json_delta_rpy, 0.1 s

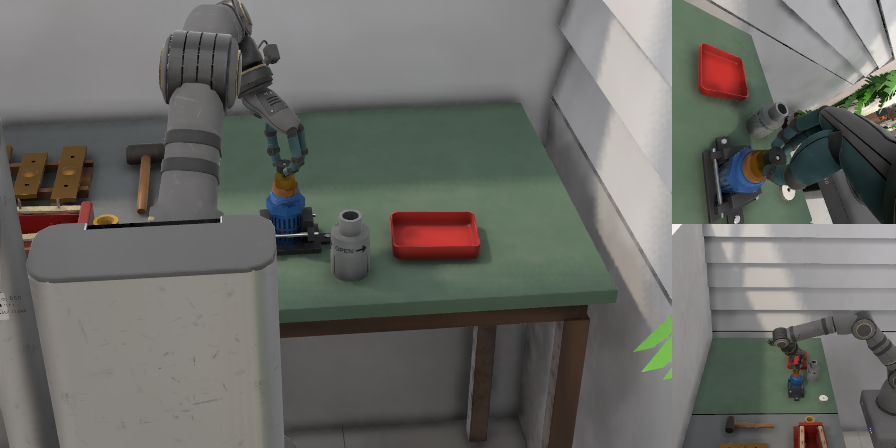R 460 -135 138, 0 0 -100, -79 -62 0, 17, tips 13 23 104, 20 53 105, 6 52 105. Base. Camera -970 -88 935, 84 -7 -53, -9 -100 -1

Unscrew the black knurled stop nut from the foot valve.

{"arm": {"position": {"x": 0.1, "y": -0.5, "z": 0.2}, "rotation": {"roll": 0.1, "pitch": -0.1, "yaw": 12.6}, "grip": 0.03, "index": {"index_x": -0.3, "index_y": -1.0, "index_z": -0.5}}}
